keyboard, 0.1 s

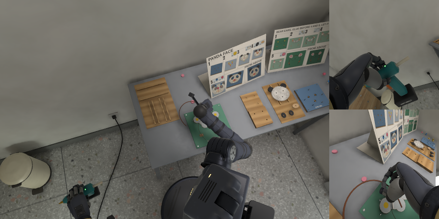R 206 1365 611, -24 95 22, 82 8 56, 0, tips 18 37 107, 19 51 108, 7 45 63, -11 43 56, -22 41 51. L -376 1127 84, -25 83 50, 38 56 -73, 35, tips 16 -24 124, 22 -74 126, 5 -75 125, -12 -75 122, -26 -70 109. Base. Camera 1440, -1 92 40, 100 1 0

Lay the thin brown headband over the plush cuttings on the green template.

R> d22 r1 s14 k1 L> x15
